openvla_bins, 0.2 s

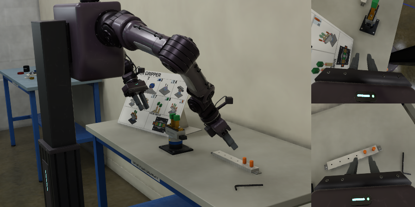R 277 149 1686, 59 75 30, 22 20 -95, 32. L -54 16 2105, 43 87 -23, -73 18 -66, 24. Base. Camera 621, -5 -97 -22

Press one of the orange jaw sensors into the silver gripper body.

136 137 126 129 129 128 75 128 128 128 128 128 128 55 128 128 128
